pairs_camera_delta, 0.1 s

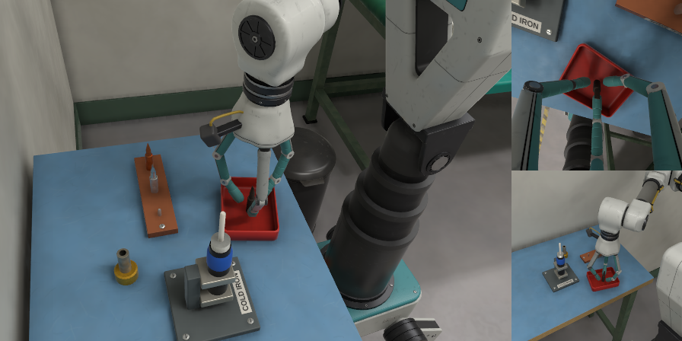R -7 46 706, -10 69 71, -12 -72 68, 23, tips 0 -18 199, 16 9 199, -15 10 199. Camera 565, 10 -70 -71

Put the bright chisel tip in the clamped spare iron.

position x=+1 y=-4 z=-5 grip=+1 thumb thumb_x=+0 thumb_y=-1 thumb_z=+0 index index_x=+1 index_y=+0 index_z=+0 middle middle_x=+0 middle_y=+0 middle_z=+0
